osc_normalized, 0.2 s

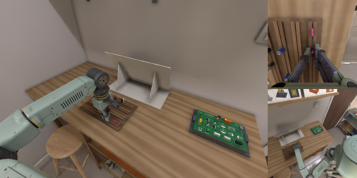R 643 151 35, 1 0 -100, -86 51 -1, 11. Base. Camera 242 1 539, 78 1 -62, 1 -100 0

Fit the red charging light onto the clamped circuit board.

[0.000, -0.009, 0.095, 0.000, 0.000, 0.000, 0.99, 0.000, 0.000, 0.000]
